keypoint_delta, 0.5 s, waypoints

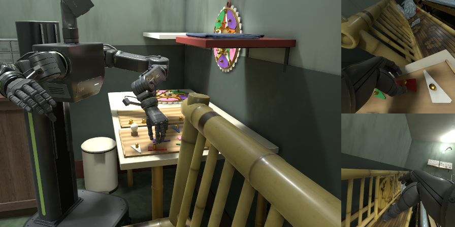R -261 179 608, 69 69 -20, 32 -54 -78, 81, tips 13 -10 103, 18 89 104, 3 90 105, -11 90 102, -24 88 86. L -55 388 969, -1 100 0, -59 0 81, 30, tips 13 -18 105, 20 -60 105, 5 -60 105, -8 -34 55, -18 -33 50. Base. Camera 437, 0 29 96, 100 -1 0

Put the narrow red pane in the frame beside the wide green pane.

Ri500500500r500500500 L500521502510500486488500516t500490500i500510500m501510500r500500499l500500500 B500500500
